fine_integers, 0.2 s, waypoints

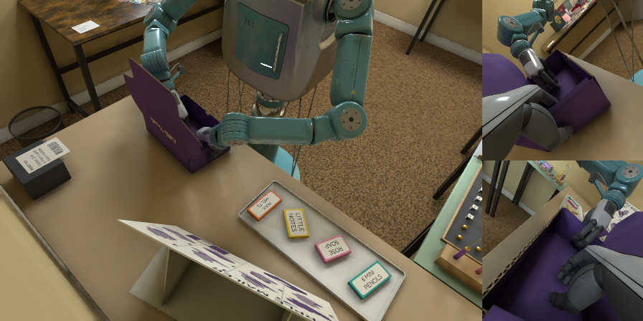R 438 -50 17, 1 0 -100, 25 97 1, 23, tips 15 28 124, 21 66 125, 4 66 125. L 456 104 33, 0 -1 -100, 2 100 -1, 5, tips 15 -38 121, 21 -57 123, 5 -59 122. Base. Camera 924 573 790, -52 -39 -76, -66 74 8
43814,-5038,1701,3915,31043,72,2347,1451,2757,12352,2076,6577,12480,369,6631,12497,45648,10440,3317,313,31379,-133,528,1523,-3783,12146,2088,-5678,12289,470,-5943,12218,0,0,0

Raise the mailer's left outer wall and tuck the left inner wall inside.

43553,-5325,2551,3879,31138,-6,2029,1575,3045,12355,2096,6483,12488,367,6623,12502,45542,10352,2357,348,31471,-70,0,1813,-5607,11383,2022,-4545,11871,438,-5808,12167,-4,-1,2
